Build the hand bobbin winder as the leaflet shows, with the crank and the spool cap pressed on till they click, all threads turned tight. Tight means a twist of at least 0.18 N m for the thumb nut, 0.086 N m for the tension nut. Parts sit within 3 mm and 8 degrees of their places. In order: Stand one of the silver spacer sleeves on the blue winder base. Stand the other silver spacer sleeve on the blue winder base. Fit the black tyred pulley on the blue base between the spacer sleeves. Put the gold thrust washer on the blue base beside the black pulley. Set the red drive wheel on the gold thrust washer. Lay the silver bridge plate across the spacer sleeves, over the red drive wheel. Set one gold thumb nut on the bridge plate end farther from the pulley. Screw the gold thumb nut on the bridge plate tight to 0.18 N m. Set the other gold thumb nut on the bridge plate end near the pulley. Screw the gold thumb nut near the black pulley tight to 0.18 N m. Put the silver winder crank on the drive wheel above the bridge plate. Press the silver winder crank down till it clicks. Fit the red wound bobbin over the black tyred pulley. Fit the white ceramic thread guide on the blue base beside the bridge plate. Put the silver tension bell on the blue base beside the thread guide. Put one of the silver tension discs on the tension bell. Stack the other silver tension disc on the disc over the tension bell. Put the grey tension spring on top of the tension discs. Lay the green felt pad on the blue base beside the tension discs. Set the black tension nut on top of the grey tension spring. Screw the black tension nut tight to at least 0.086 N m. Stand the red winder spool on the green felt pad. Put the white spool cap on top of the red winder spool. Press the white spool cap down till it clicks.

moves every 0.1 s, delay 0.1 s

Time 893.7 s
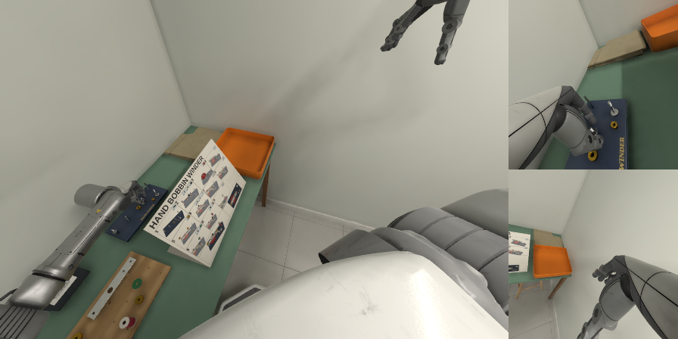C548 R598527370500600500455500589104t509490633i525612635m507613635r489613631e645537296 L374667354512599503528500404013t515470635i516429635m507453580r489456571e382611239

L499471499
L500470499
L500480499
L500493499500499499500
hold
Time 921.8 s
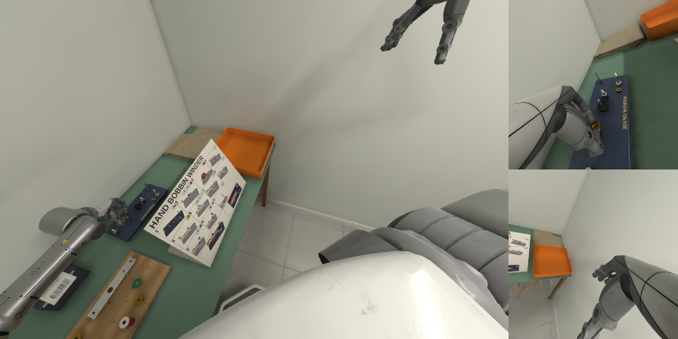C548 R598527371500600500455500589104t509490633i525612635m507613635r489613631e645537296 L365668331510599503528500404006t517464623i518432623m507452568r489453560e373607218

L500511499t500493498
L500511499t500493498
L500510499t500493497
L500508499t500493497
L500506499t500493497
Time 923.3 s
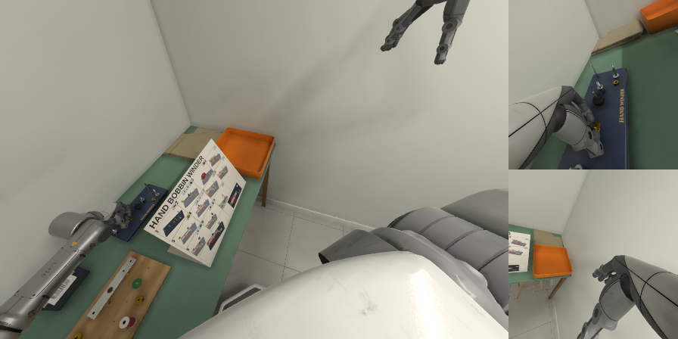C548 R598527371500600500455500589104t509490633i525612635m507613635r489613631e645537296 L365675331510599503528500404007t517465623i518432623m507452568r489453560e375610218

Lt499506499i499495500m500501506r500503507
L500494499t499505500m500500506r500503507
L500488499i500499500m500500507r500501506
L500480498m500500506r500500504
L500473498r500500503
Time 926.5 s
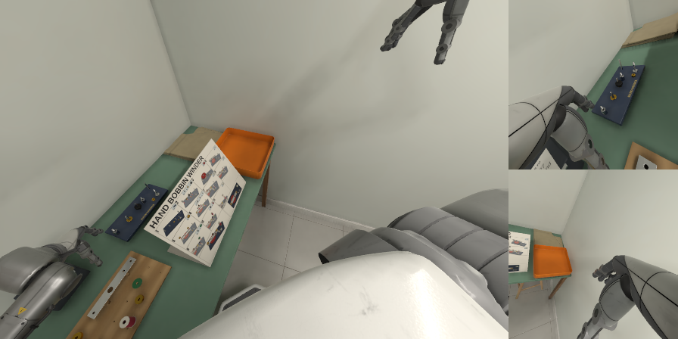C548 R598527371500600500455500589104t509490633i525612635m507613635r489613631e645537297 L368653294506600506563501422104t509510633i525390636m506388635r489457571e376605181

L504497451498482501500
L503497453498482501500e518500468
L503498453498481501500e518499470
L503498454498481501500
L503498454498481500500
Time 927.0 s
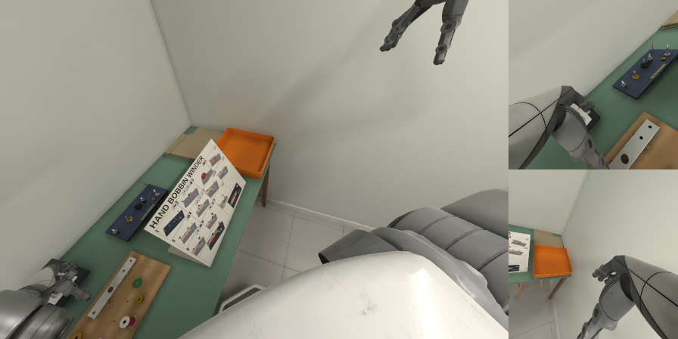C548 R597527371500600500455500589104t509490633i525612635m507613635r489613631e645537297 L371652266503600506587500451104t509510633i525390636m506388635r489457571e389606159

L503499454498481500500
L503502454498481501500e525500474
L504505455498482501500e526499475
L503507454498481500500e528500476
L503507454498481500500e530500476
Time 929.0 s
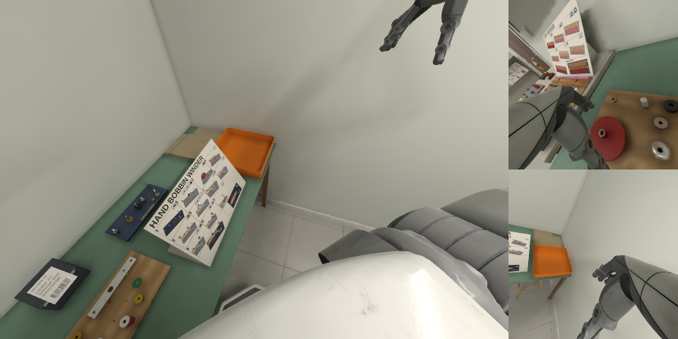C548 R597527371500600500455500589104t509490633i525612635m507613635r489613631e645537297 L378664175500600500581500559104t509510633i525390636m506388635r489457571e447591120

hold
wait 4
L499501500
hold
L499501500
hold
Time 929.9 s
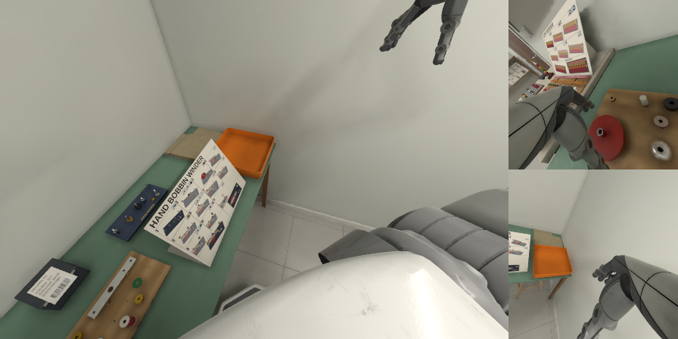C548 R597527371500600500455500589104t509490633i525612635m507613635r489613631e645537297 L377665175500600500581500559104t509510633i525390636m506388635r489457571e447593120

hold
L499507500
L499514500
L499517500e499507504
L499517500e498506504
L500515500
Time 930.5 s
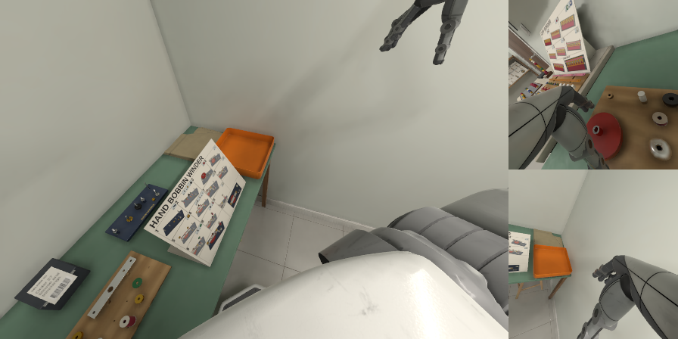C548 R597527371500600500455500589104t509490633i525612635m507613635r489613631e645537297 L377671176500600500581500559104t509510633i525390636m506388635r489457571e447595122

L500511500
hold
L499501500
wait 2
Lt501496501i500501500m500503500
Lt501494501i500503500m500505500
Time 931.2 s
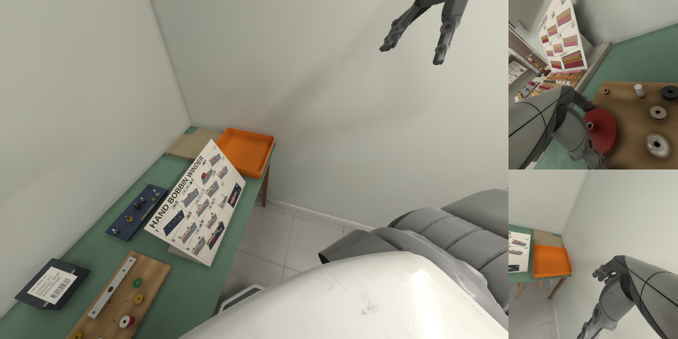C548 R597527371500600500455500589104t509490633i525612635m507613635r489613631e645537297 L377675176500600500581500559104t509510633i525390636m506388635r489457571e447597123

Lt501494501
Lt501496500i501498499m500505500
Lt501497500i501492498m500505500
Lt500497500m500505500
Lt501497500m500505500
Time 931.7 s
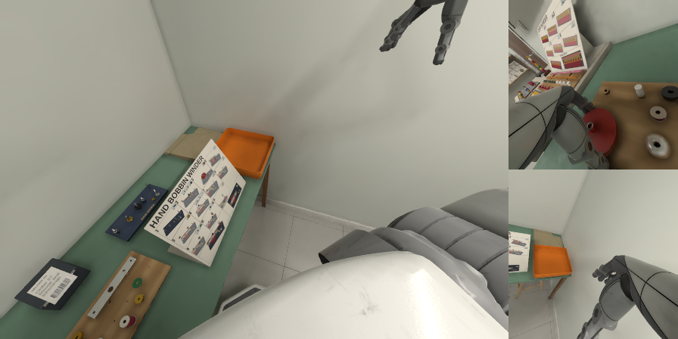C548 R597527371500600500455500589104t509490633i525612635m507613635r489613631e645537297 L377675176500600500581500559091t510501634i526390636m506397635r489457571e447597123

Lt501497500m500505500
Lt500501500m501500500
Lt500493501i500503501m500504500r500500499
Lt500484501i499508502m500508500r500500497
Lt500478501i499511503m500512500
Lt500480500r500500497
Lt500480500i500505501m500514499r500500497
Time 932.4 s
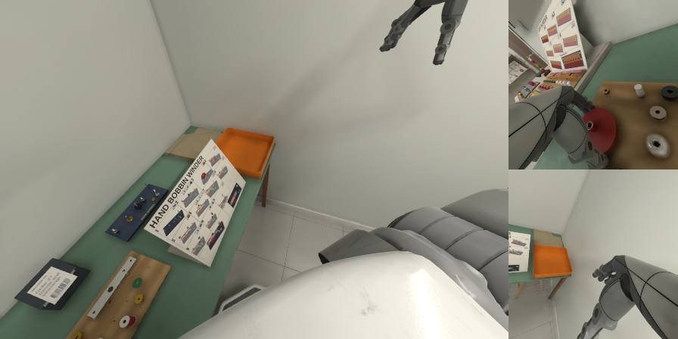C548 R597527371500600500455500589104t509490633i525612635m507613635r489613631e645537297 L377675176500600500581500559084t511497635i525396637m506398636r489457568e447597123

L499500499t500481500r500500497
L499495499t500481500r500500497
L499489501t500481500r500499497
L499483506500501499500t499481500r500499497
L499480514500502499500t499481500
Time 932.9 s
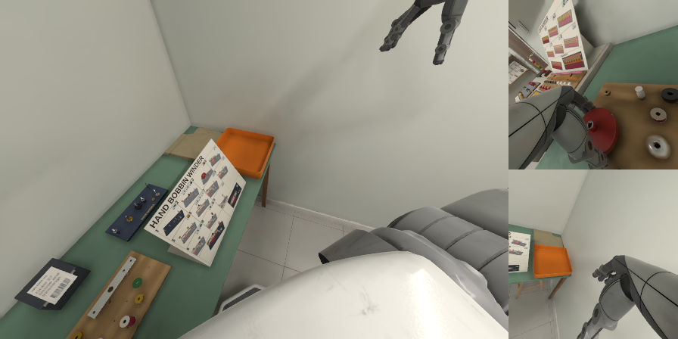C548 R597527371500600500455500589104t509490633i525612635m507613635r489613631e645537297 L377673176500600500581500559083t511497635i525397637m507398635r489456564e447596123

L498480530500504500500t499481500r500499498e480508507
L496482544500506500500t499481500e472519516
L495486551500507500500t499481500r500499499e467526523
L495490554500507500500t499481500r500498499e465529528
L495491554500508500500t499481500e465528532
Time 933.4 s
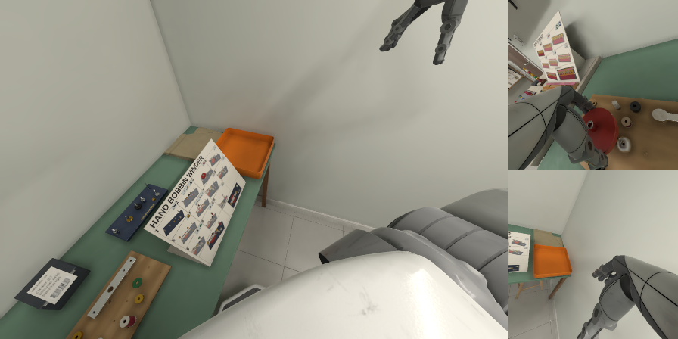C548 R597527371500600500455500589104t509490633i525612635m507613635r489613631e645537297 L376663193500600500585500552083t511497635i525397637m507398635r489455561e436603128

L496491554500509499500t499481500e466527535
L496491553500509499500t499481500e467525538
L496491552500509499500t499481500e468523540
L496492553501509500500t499481500e470520541
L496492553501510500500t499481500e471518543
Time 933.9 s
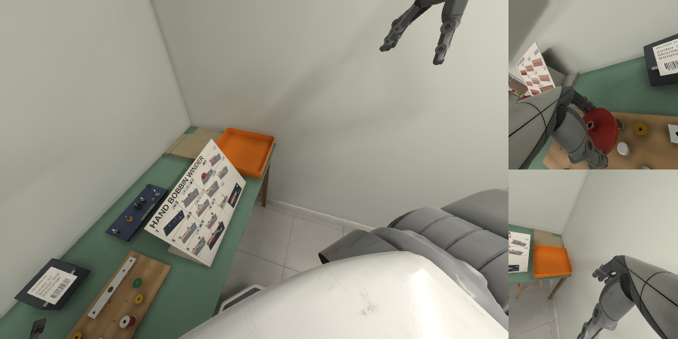C548 R597527371500600500455500589104t509490633i525612635m507613635r489613631e645537297 L374659222500600499592500538083t511497635i525397637m507398635r489453560e418617147

L496491552501510499500t499481500e472515544
L496490552501510499500t498481500e474513546
L496491552500510500500t498481500e476510546
L496492553501510500500t498481500e478507546
L496495553501510500500t498481499e481505545
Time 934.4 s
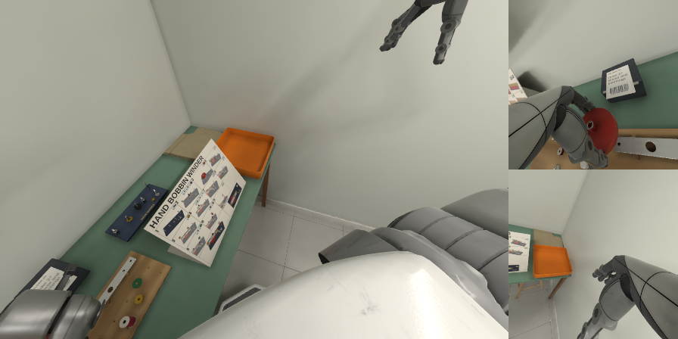C548 R597527371500600500455500589104t509490633i525612635m507613635r489613631e645537297 L371654254500600499598500519083t511497635i525397637m507398635r489453560e401626176

L496498553501510500500t498481499e483504545
L496499552501510500500t498481500e485502544
L497499552501510499500t498481500e487501544
L497499553501510499500t498481500e489499544
L496499553501509500500t498481500e490497543
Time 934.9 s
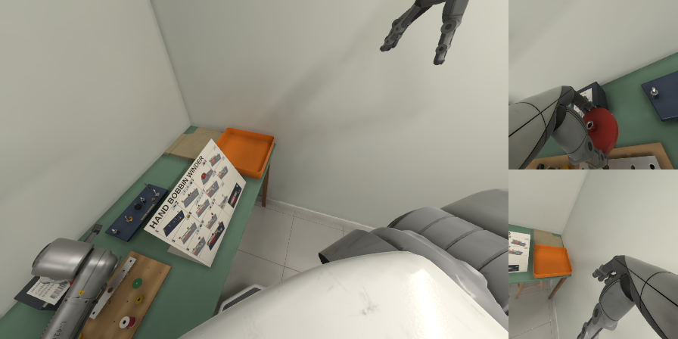C548 R597527371500600500455500589104t509490633i525612635m507613635r489613631e645537297 L369654283500600499600500501084t511497634i525397637m507398635r489453560e393626201

L496502552501509500500t498481500m501514499e492495542
L496504552502509500500t498481500e495495541
L496505552502508500500t498481500e497494541
L497505552501507500500t498481500e498493542
L497505550501507500500t498481500e500492541
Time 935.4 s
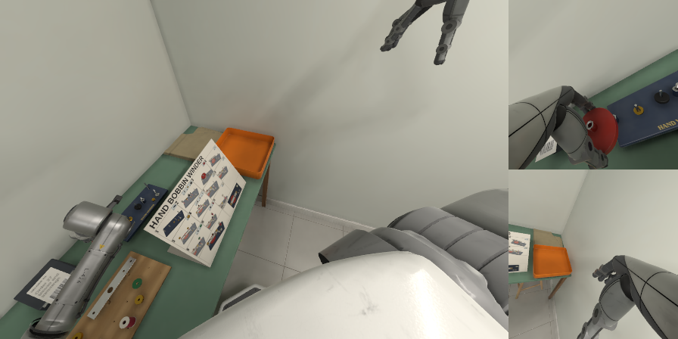C548 R598527371500600500455500589104t509490633i525612635m507613635r489613631e645537296 L367656309500600499599499486084t511497634i526397637m508398635r489453560e390624219

L497506546502506500500t498481500e502492538
L497509534502504500500t498481500e503494527
L498513520501503500500t498481500
L499513508t498481500
L500511501t498481500
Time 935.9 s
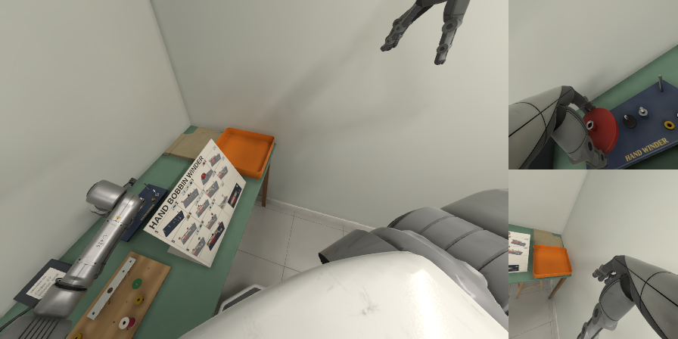C548 R598527370500600500455500589104t509490633i525612635m507613635r489613631e645537296 L366661331500600499597499477084t511497634i526397637m508398635r489453560e391620236

L500507498t498481500
Lt498481500m499514499
L500499498501500500500t498481500
Lt498481500
L500499498t498481500m500514499
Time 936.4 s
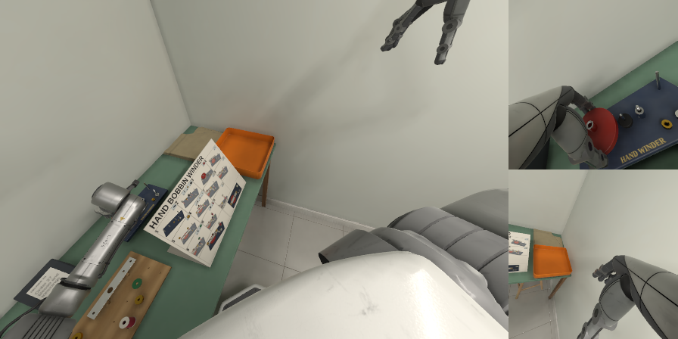C548 R598527370500600500455500589104t509490633i525612635m507613635r489613631e645537296 L366664331500600500597500476084t511497634i526397637m507398635r489453560e392621236

L500501498502500501500t498481500
L500503498t498481500
L500504498501500501500t498481500
L500504499501500501500t498481500
L500507499t498480499
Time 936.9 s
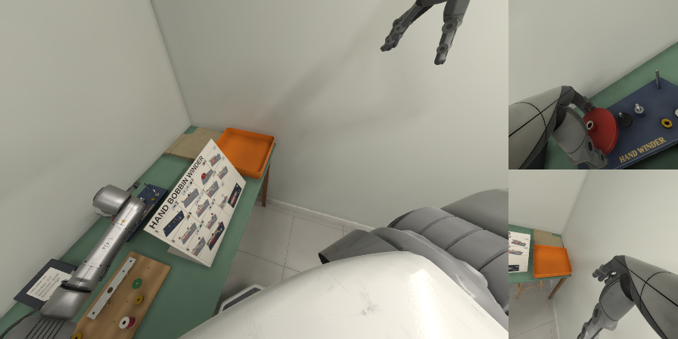C548 R598527370500600500455500589104t509490633i525612635m507613635r489613631e645537296 L366665331499600501597501476084t511497634i526397637m507398635r489453560e393622235

L500509499t498480499
L499509498t498481500
L499507499t498481500
L500506499t498481500
L500504498t498480500
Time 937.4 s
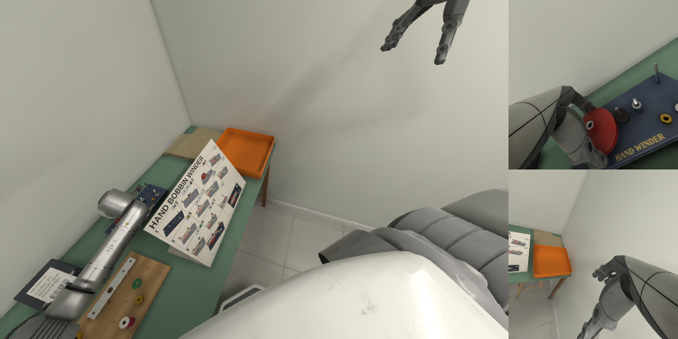C548 R598527371500600500455500589104t509490633i525612635m507613635r489613631e645537296 L366670331499600502597502476084t511497634i525397637m507398635r489453560e394623235

Lt498480500
L499500499t497480500
Lt497480500
Lt497480500
Lt498485500i500502500m500510499
Lt499495500i500501500m500503500
L500500499500501500500t500501500i500499500m500499500
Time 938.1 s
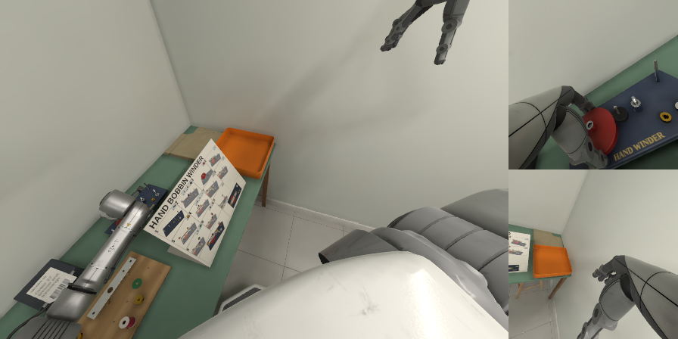C548 R597527371500600500455500589104t509490633i525612635m507613635r489613631e645537296 L366672331499600502597502477084t511498634i526397637m507398635r489453560e394624235

hold
Lt500501500i500499500m500499500
hold
Lt500502500m500497500
L499495498t499508500i500498499m500493500r500502503
L499490498i500495499r500503507
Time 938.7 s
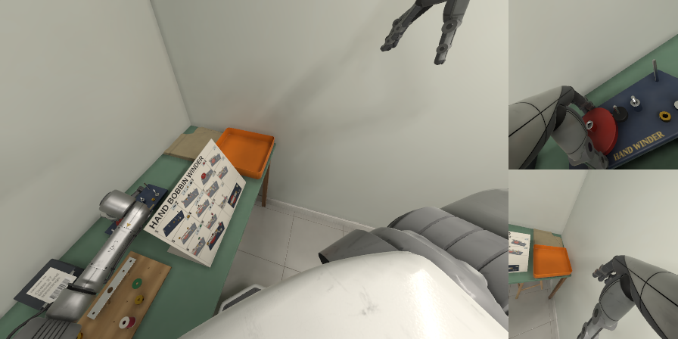C548 R597527371500600500455500589104t509490633i525612635m507613635r489613631e645537296 L366672331499600502597502476089t510500634i526395637m507395635r489453560e394623235

L500485499500499500500i500494498r500503507
L500481499t500501500i500493498r500501506e494494503
L500476499t500501500i500494498r500500504
L499474499r500500503
L499482499
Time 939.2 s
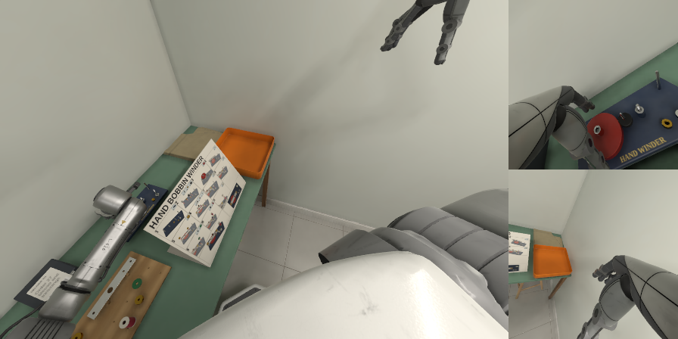C548 R597527371500600500455500589104t509490633i525612635m507613635r489613631e645537296 L366663331498600502597502476101t509508634i525392636m507389635r489456569e392622235

hold
Lr500500501
Li500497499
Li500498499
hold
L500499498
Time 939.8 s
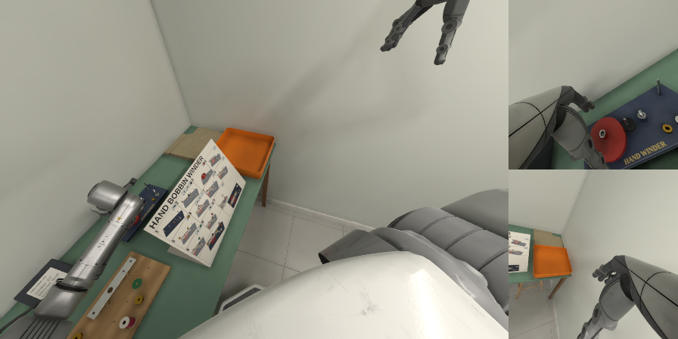C548 R597527371500600500455500589104t509490633i525612635m507613635r489613631e645537296 L366659331498600502597502476102t509508634i525392636m507389635r489456571e391621236

hold
L500499498
hold
L500499499
hold
Lm500501500
Li498495498m499516499
Lt500501500i495494498m498542485
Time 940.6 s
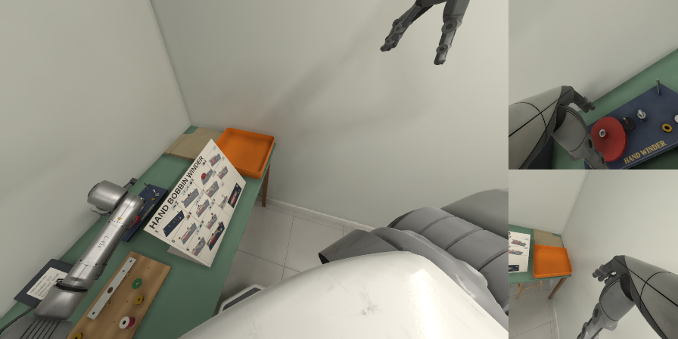C548 R598527371500600500455500589104t509490633i525612635m507613635r489613631e645537296 L366659331498600502597502476100t509508634i525394637m507390635r489456571e391621236

Lt500502500i493494498m499556461
Li494495498m501543450
Lm502520463
hold
Lm500501495
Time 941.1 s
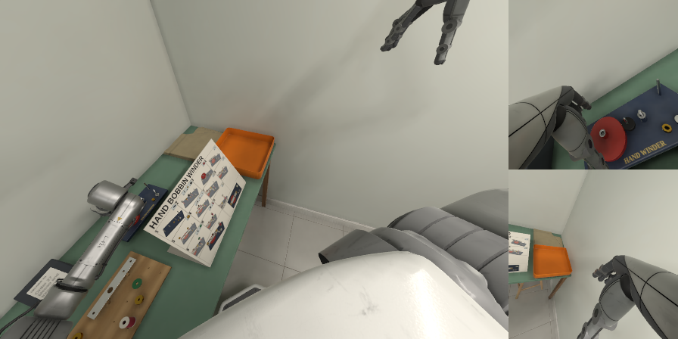C548 R597527371500600500455500589104t509490633i525612635m507613635r489613631e645537296 L366659331498600502597502476073t509510633i517388634m507453583r489456571e391621236

hold
L501498493t501495501i500503501
L504496483501501499500t501491501i499507501
L507496471502501499500t502489501i500510501
L509497460502501499500t502490500i500510500e498508461
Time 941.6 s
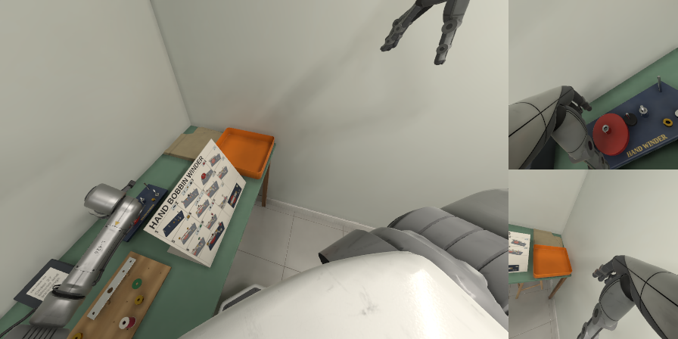C548 R598527370500600500455500589104t509490633i525612635m507613635r489613631e645537296 L367658326499600503597502476063t510503634i516394636m506453580r489456571e391622232

L511499453503501499500t502491499i500509500e498507453
L512499450503502498500t502491496i500510497e500506449
L513502449502502498500t502491492i500510493e503504448
L513506450502502498500t503490490i500510490e506502446
L512510451503502498500t502490492i500509491e508500445
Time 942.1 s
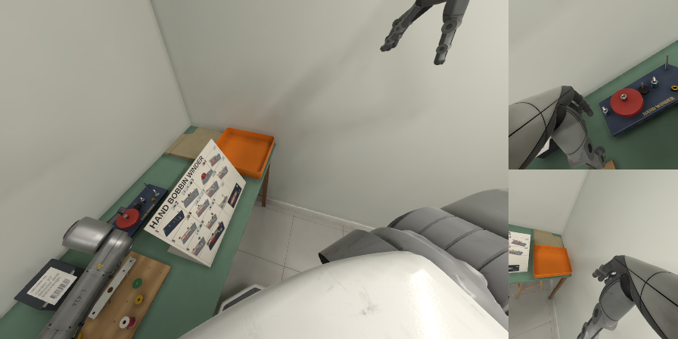C548 R597527371500600500455500589104t509490633i525612635m507613635r489613631e645537296 L374658302501600508596501473038t513487628i516412630m506453580r489456571e391625207

L512513450503502497500t502492496i500504497e510498444
L512514452503502498500t500495501i501506500m500500499r500500499e511495445
L511513455502501498500t499505503i500500499m501500500r500501500e512492449
L509513463501501498500t500503499i500502498m501500500e512491459
L506513474501501499500t500500498i500501499m500500501e510494472
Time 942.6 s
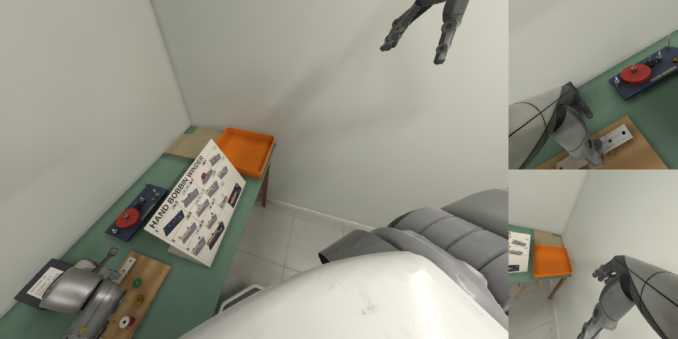C548 R597527371500600500455500589104t509490633i525612635m507613635r489613631e645537297 L381665277505599513595499470030t514482625i517419624m507453580r489457571e398622174

L503513485t501496498i500502500m499500500e507497483
L501512493t501496499i500502500r500499500
L500509498t500495499i501506498m500500499r500499499
Lt501487497i503516495m500500497r500500497
Lt500501500i500499500m501500500r500500501
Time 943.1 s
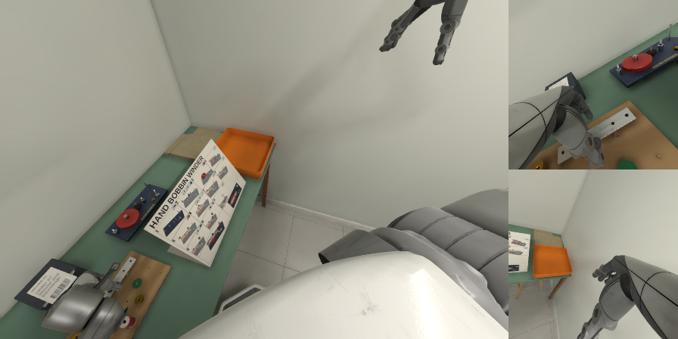C548 R597527371500600500455500589104t509490633i525612635m507613635r489613631e645537297 L382671273506599514595499469021t515476622i517425622m507453580r489456571e401622169

Lt500503501m500500501r500500501
hold
hold
L499504499
L499509498
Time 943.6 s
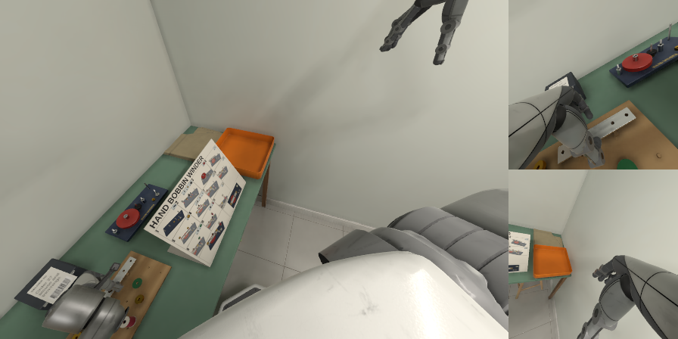C548 R597527371500600500455500589104t509490633i525612635m507613635r489613631e645537297 L382671273506599514595499469023t515477622i517422623m507453580r489456571e401622169

L499511498
L499510499
L500508499
L500507499
hold
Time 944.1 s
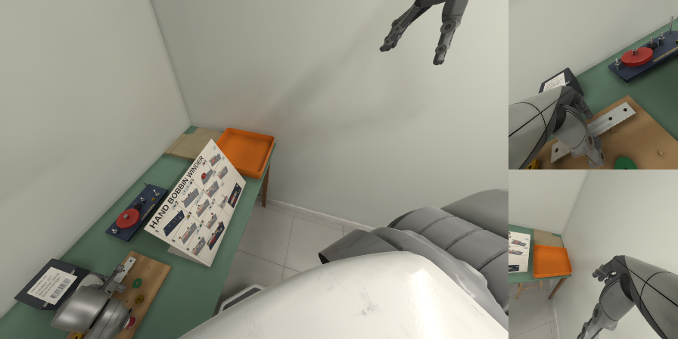C548 R597527371500600500455500589104t509490633i525612635m507613635r489613631e645537297 L382676273506599513595499469023t515477622i517422623m507453580r489456571e402623169

hold
hold
Lt501496500i500503501
Lt501494500i500504501
Li500505500
Lt501495500i501506500
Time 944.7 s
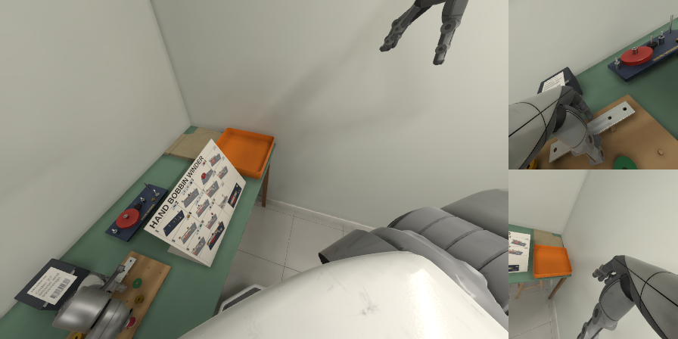C548 R597527371500600500455500589104t509490633i525612635m507613635r489613631e645537297 L382677273506599514595499469016t516472623i517426624m507453580r489456571e403623169

Lt501495500i501506500
Lt501495500i500502500
Lt500497499i500503498
Lt501495498i501505497m500500498r500500498
Lt500496498m500500496r500500497
Lt500494499i501506499r500500497
Lt500494499m500500497r500500497
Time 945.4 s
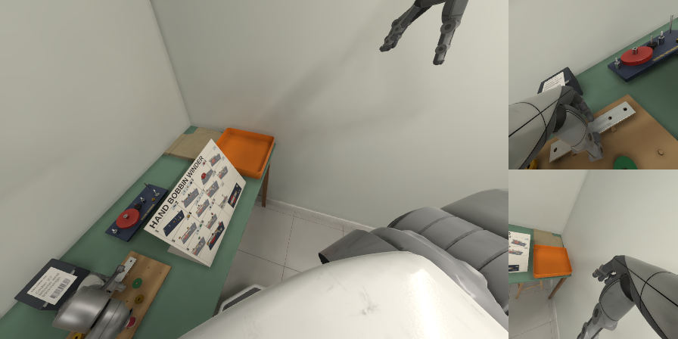C548 R597527371500600500455500589104t509490633i525612635m507613635r489613631e645537297 L382677273506599514595499469012t516469622i518429623m507453578r489456569e403623169

Lt500494499m500500497r500499497
L499500499
L499496499
L500490498
L500482499e493495499
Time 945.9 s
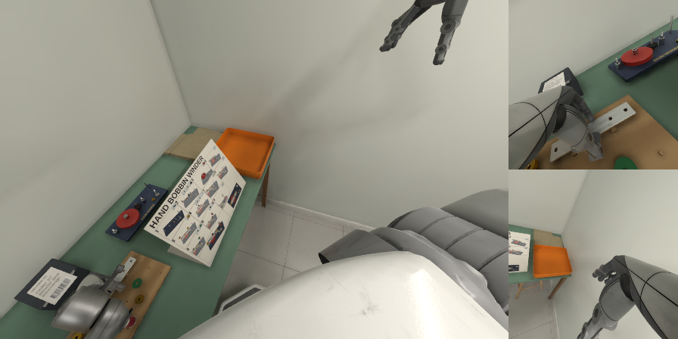C548 R597527371500600500455500589104t509490633i525612635m507613635r489613631e645537297 L382676273506599514595499469011t516469623i518430624m507453574r489455566e402623169

L500475499t501492497i501507497m500499499r500500499e490494500
L500464499t501492497i501508497m500499498r500499498e488493502
L499458502t501491497i501509496m500499497r500499497e486494506
L496466516500500500500e485499522
L492479532t501490497i502510496m500500497r500499498e485506538
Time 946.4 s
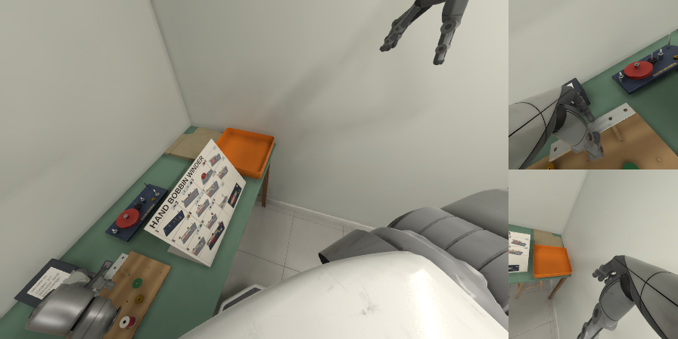C548 R597527371500600500455500589104t509490633i525612635m507613635r489613631e645537297 L382659274505599514595499469012t517468622i518429624m507452571r489455563e396620173

L489490543e486509548
L489497547e489509551
L489500548t501490497m500499499r500500499e492507551
L490500548e494504550
L490500547e495502549
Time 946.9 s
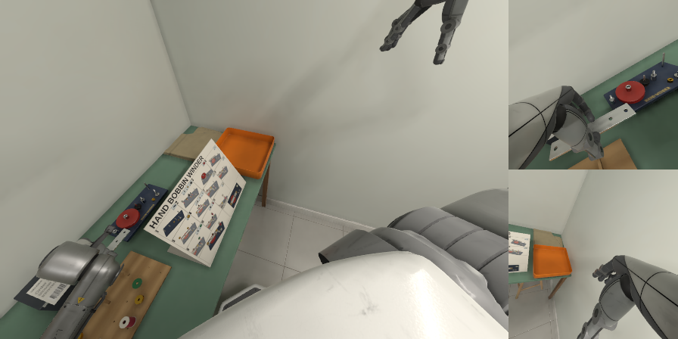C548 R597527371500600500455500589104t509490633i525612635m507613635r489613631e645537296 L377655295506599513595499469012t517468622i518429624m507452568r489454561e391624193

L489501548e497500548
L489502548e498498547
L489502548e499495546
L490502545
L490502541
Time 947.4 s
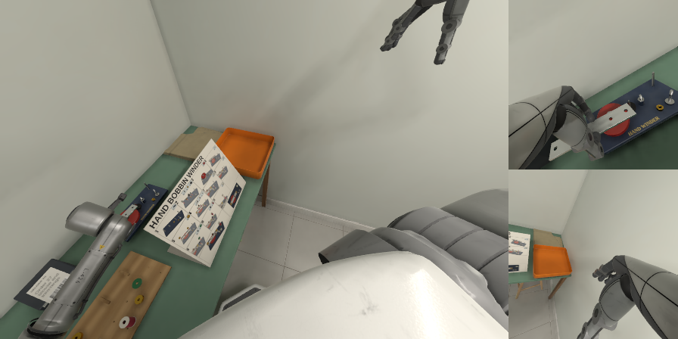C548 R597527371500600500455500589104t509490633i525612635m507613635r489613631e645537296 L371657321506599513595498469012t517468622i518429624m507451568r489454561e389623219

L492505530501500501500
L495507519
L497509509
L499509501
L500506498
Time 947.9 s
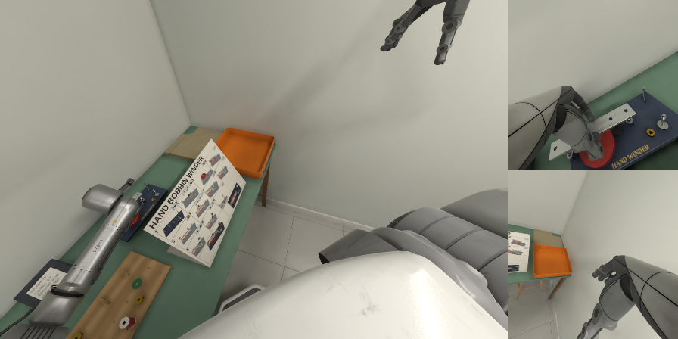C548 R598527370500600500455500589104t509490633i525612635m507613635r489613631e645537296 L367660336505599513595499469012t517468622i518429624m507451568r489454561e391621233

L500502498500500500500
hold
hold
L500501498502500502500
L500503498504499504500
